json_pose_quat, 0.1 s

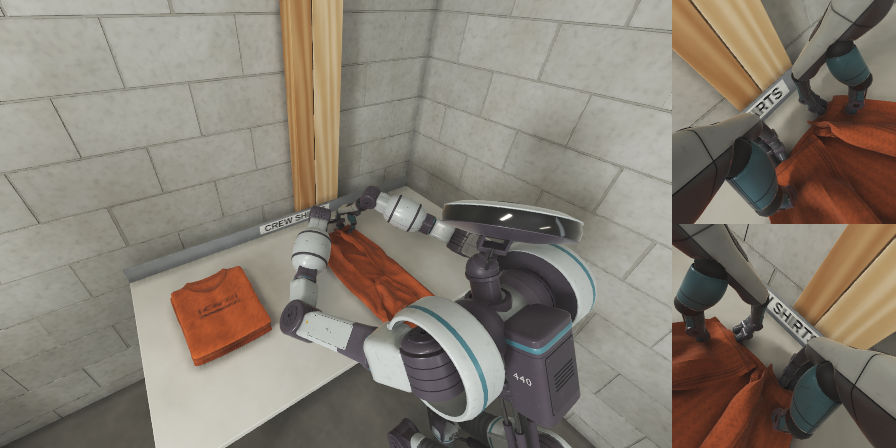R 916 -161 22, -1 0 -100, 95 32 -1, 38, tips 21 30 152, 30 87 154, 6 90 154. L 905 -1 22, -2 1 -100, -94 33 2, 41, tips 21 -29 152, 30 -88 154, 6 -92 154. Base. Camera -85 572 1004, 66 -44 -61, -54 -84 2
{"right": {"position": [0.916, -0.161, 0.022], "rotation": [0.001, -0.582, -0.813, 0.004], "gripper": 0.038, "thumb": [0.021, 0.030, 0.152], "index": [0.030, 0.087, 0.154], "middle": [0.006, 0.090, 0.154]}, "left": {"position": [0.905, -0.001, 0.022], "rotation": [0.005, 0.580, -0.815, -0.007], "gripper": 0.041, "thumb": [0.021, -0.029, 0.152], "index": [0.030, -0.088, 0.154], "middle": [0.006, -0.092, 0.154]}, "base": [0.000, 0.000, 0.000]}

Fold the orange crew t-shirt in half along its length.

{"right": {"position": [0.914, -0.162, 0.017], "rotation": [0.001, -0.582, -0.813, 0.002], "gripper": 0.008, "thumb": [0.023, 0.051, 0.147], "index": [0.030, 0.074, 0.151], "middle": [0.006, 0.082, 0.152]}, "left": {"position": [0.903, 0.000, 0.016], "rotation": [0.004, 0.579, -0.815, -0.005], "gripper": 0.010, "thumb": [0.023, -0.051, 0.147], "index": [0.030, -0.075, 0.152], "middle": [0.006, -0.084, 0.153]}}
